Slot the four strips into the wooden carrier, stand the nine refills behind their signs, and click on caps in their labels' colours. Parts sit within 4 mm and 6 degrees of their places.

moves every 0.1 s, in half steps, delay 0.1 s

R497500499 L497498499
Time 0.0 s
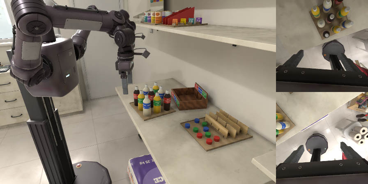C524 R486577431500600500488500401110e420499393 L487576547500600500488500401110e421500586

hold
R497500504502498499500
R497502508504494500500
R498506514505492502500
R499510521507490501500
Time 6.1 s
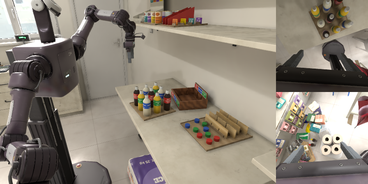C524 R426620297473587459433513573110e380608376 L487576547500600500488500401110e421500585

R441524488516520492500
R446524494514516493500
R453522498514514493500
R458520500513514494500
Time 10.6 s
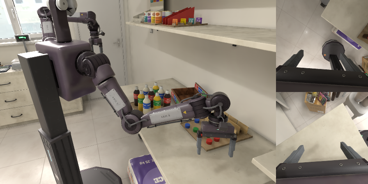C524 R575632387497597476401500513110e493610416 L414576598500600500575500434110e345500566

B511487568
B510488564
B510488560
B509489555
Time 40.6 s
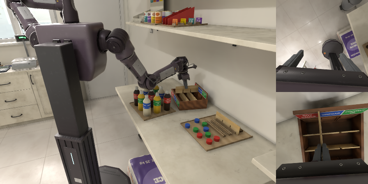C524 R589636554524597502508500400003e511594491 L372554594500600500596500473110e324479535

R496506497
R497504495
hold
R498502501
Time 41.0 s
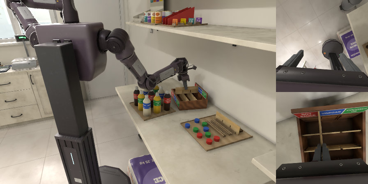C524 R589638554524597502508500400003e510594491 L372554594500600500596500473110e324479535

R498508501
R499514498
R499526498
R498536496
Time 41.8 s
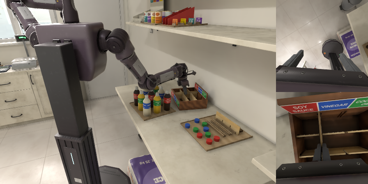C524 R589649554524597502508500400003e511594490 L372554594500600500596500473110e324479536

hold
R497506499
R497506499
hold
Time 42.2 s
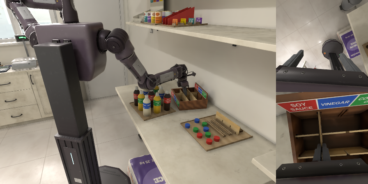C524 R589650554524597502508500400003e511594490 L372554594500600500596500473110e324479536

hold
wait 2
R499502498502500499515
R499500498502500499521
hold
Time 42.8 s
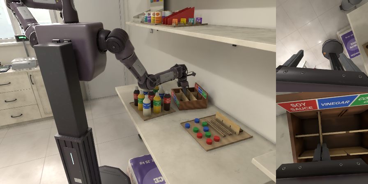C524 R589650554524597502508500400003e511594490 L372554594500600500596500473110e324479536

hold
R496496497
R496492497
R498474496
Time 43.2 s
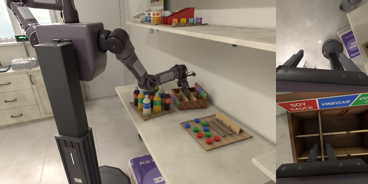C524 R589651554524597502508500400024e510595490 L372554594500600500596500473110e324479536

R501456493500502500500
R505452482500508500500
R512458470500512500500
R523470449500520500500
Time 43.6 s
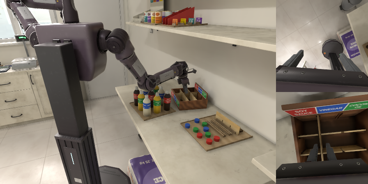C524 R589643552524597502505501400024e510595489 L372554594500600500596500473110e324479535

R531484430500530500500
R536494421498534501500
R538496418500536500500
R540498417500536500500
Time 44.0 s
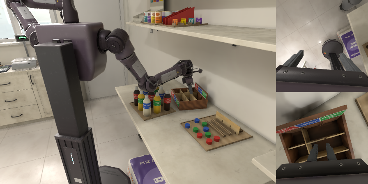C524 R596639539524597497485500401024e511595485 L372554594500600500596500473110e324479536

R542498416500536500500
R540500417500536500500
R538502418500536500500
R538500418500536500500
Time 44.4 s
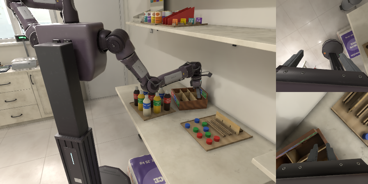C524 R605639520522597491458501409024e515594480 L372554594500600500596500473110e324479536

R540498417497536499500
R538500416497536499500
R535500415500536500500
R531500417500536500500
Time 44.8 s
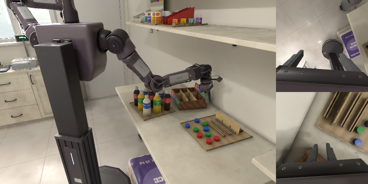C524 R614640502518597484434500425024e520590477 L372554594500600500596500473110e324479536

R530500415500536500500
R528500414499536498500
R526498415499536498500
R521498417500534500500
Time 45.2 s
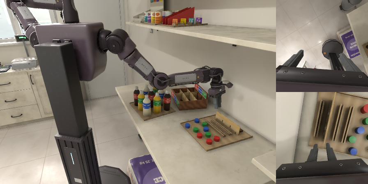C524 R621640483513597480416500446024e526585473 L372554594500600500596500473110e324479536

R517498423500530500500
R509500440499522498500e520480482
R504498461499514498500
R500498480500508500500
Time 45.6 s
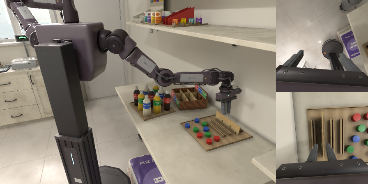C524 R626641466508597478406500467024e531579469 L372554594500600500596500473110e324479536

hold
hold
hold
R496520497
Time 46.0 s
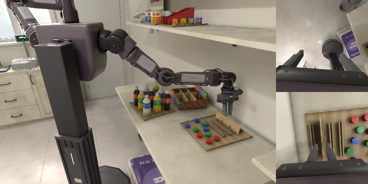C524 R626641465507597477405500470024e532579469 L372554594500600500596500473110e324479536

R496540497
R497542499
R497532499
R497518499
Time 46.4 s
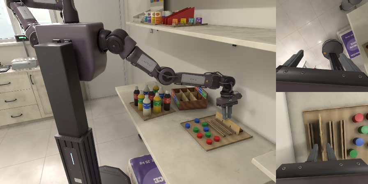C524 R626648464507597477405500470024e533577470 L372554594500600500596500473110e324479536

R496504497499500498500
hold
R495496498500500500476
R497496499
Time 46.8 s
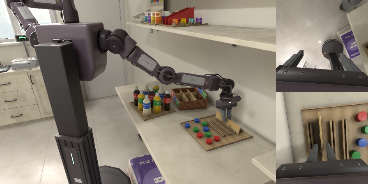C524 R626651464508597477405500469024e533577470 L372554594500600500596500473110e324479536

hold
R497498499
hold
hold
